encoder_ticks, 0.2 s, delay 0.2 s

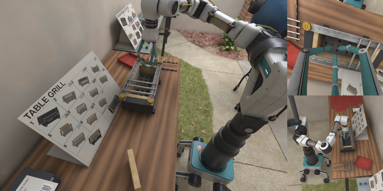R joints 108 32 -84 108 105 -99 -5, 551 -65 1031, 0 -1 -100, 13 99 -1, 25, tips 0 -19 199, 16 10 199, -16 9 199. Torso joints 292. Base. Camera 362 583 1462, 22 -68 -70, -94 -34 3
3279,2415,1091,3279,3242,919,1994,25,0,-19,199,16,10,199,-16,9,199,292,0,0,2048

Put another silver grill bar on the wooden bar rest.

3249,2281,1075,3219,3201,958,1884,25,0,-19,199,16,10,199,-16,10,199,293,0,0,2048
